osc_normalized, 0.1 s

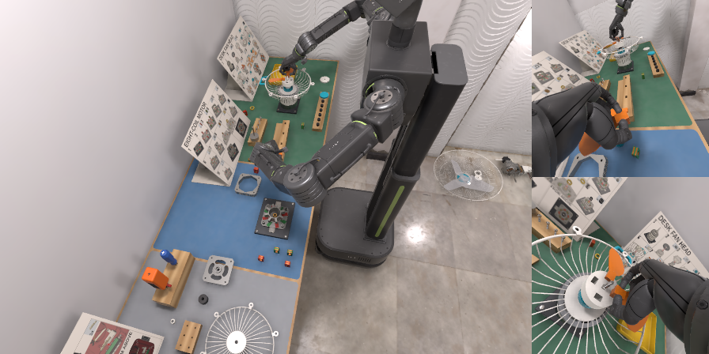R 469 -367 176, -2 -2 -100, 100 2 -2, 4, tips 15 28 90, 16 52 91, 5 38 53, -9 35 47, -18 35 43. L 407 137 168, -34 -20 -92, -41 91 -4, 6, tips 15 -26 90, 15 -50 91, 5 -38 52, -9 -36 47, -18 -35 42. Base. Camera 193 882 1127, 21 -53 -82, -97 -23 -9

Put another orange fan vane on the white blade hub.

[-0.001, 0.000, -0.014, 0.000, 0.000, 0.000, 1.00, 0.000, 0.000, 0.000, 0.000, 0.000, 0.000, 0.000, 0.000, 0.000, 0.000, 0.000, 0.000, 0.000, 0.000, 0.000, 0.000, 0.000, 0.000, 0.000, 0.000, 0.000, 1.00, 0.000, 0.000, 0.000, 0.000, 0.000, 0.000, 0.000, 0.000, 0.000, 0.000, 0.000, 0.000, 0.000, 0.000, 0.000, 0.000, 0.000, 0.000]
